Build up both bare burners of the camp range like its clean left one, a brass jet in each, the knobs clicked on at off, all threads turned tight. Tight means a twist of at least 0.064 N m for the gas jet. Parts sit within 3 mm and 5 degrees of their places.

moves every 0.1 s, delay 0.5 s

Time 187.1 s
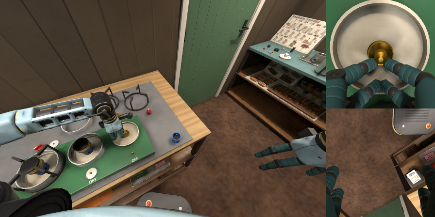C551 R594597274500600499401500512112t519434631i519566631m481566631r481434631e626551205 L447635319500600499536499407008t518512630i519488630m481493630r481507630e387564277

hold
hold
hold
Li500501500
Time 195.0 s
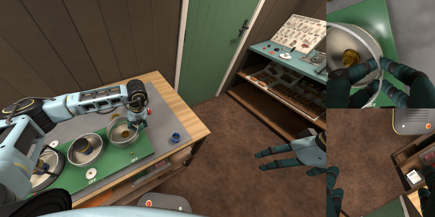C551 R594597274500600499401500512112t519434631i519566631m481566631r481434631e625551205 L470626325486599497597515520000t519505630i519492630m481494631r481506630e408569296

L500508499
L499507499
Lm501538466
hold
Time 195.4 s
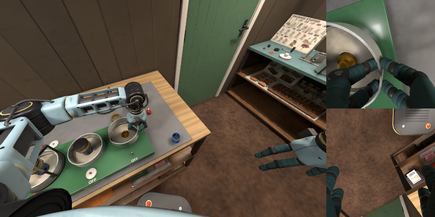C551 R594597274500600499401500512112t519434631i519566631m481566631r481434631e625551205 L470630326489599497597511521000t519505630i519492630m481494631r481506630e407571295

hold
Lt499480488i500531479m500532476r501471479
Lt500493497i500512495m500512494r500489495
Lt500501500i500499500m500499500r500501500
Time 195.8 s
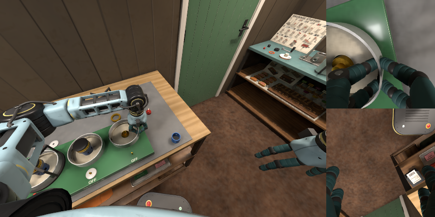C551 R594597274500600499401500512112t519434631i519566631m481566631r481434631e625551205 L470634326489599497597511521000t519505630i519492630m481494631r481506630e407572295

Lt500503500i500497500m500497500r500503500
Lt500505500i500495500m500496500r500505500
Lt500512500i500489500m500490500r500511500
Lm500490499
Lt499507500i500496500m500493499r500507500
Lm500498500
hold
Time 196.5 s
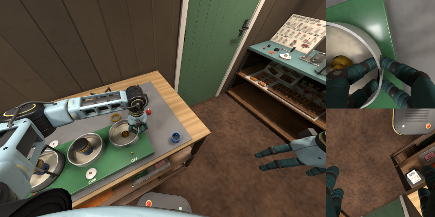C551 R594597274500600499401500512112t519434631i519566631m481566631r481434631e625551205 L470634326489599497597511521003t519508630i519489631m481490631r481509631e407572295

L500498499
L500489499
L503478499501500499500t500507500i500493500m500493500r500507500
L517470498503500499500t500519500i500481500m500481500r500519500
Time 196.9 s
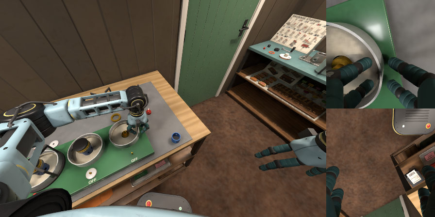C551 R594597274500600499401500512112t519434631i519566631m481566631r481434631e625551205 L470634326489599497597511521021t518518631i519481631m481482631r481518631e407572295

L533470497506500499500
L550480495509500499500r500513500
L560492495510500498500
L564503495511501498500
L565509495511501497500
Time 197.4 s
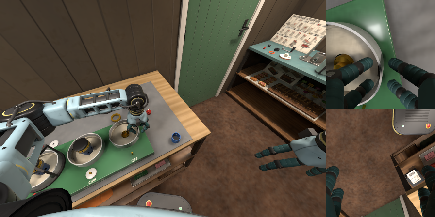C551 R594597274500600499401500512112t519434631i519566631m481566631r481434631e625551205 L471629326490599498597511521027t518522631i519479631m481479631r481521631e407570296

L563513494512501497500
L559515494511500497500
L547517495509500497500
L533518497507500498500
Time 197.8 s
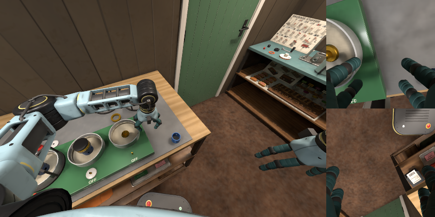C551 R594597274500600499401500512112t519434631i519566631m481566631r481434631e625551205 L489623325491599508597507522057t518537631i519464631m481464631r481536631e422570303

L517513498
L506507499
hold
hold
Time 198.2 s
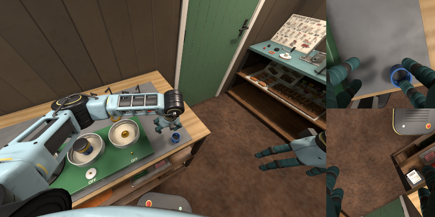C551 R594597274500600499401500512112t519434631i519566631m481566631r481434631e625551205 L511627323493597521598502522058t518537631i519463631m481463631r481537631e440574305

hold
hold
hold
hold
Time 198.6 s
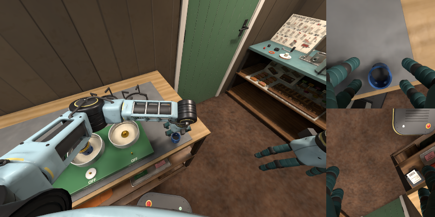C551 R594597274500600499401500512112t519434631i519566631m481566631r481434631e625551205 L517632323494596526598500522058t518537631i519463631m481463631r481537631e444575305

L498500499
hold
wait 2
L499505499
L499511499
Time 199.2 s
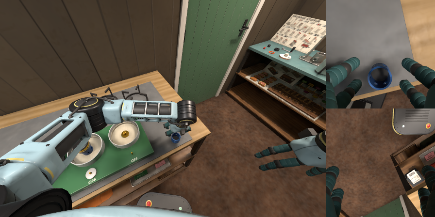C551 R594597274500600499401500512112t519434631i519566631m481566631r481434631e625551205 L517632323494596526598500522058t518537631i519463631m481463631r481537631e444575305

L499517499499501499500
L499519499
L499518500
L499515500
L499509499
